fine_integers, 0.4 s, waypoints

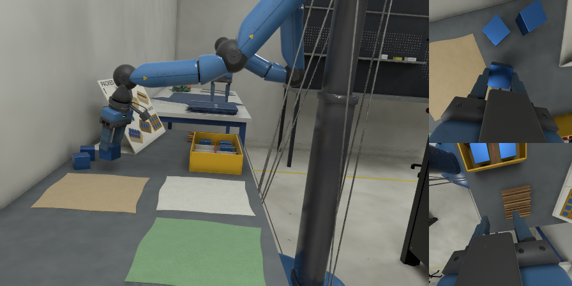R 307 -242 1002, 0 0 -100, 100 1 0, 53. L 652 221 890, 23 -10 -97, -40 -92 0, 48. Base. Camera 347 1302 1193, -2 -97 -25, -100 0 7
30737,-24245,100196,-22078,-22327,-37,5267,65238,22113,88962,29992,-6216,3906,4767,0,0,0

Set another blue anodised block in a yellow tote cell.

30681,-24262,100207,-22082,-22333,-57,5267,62360,20875,93991,30097,-5849,3940,3769,12,14,-1
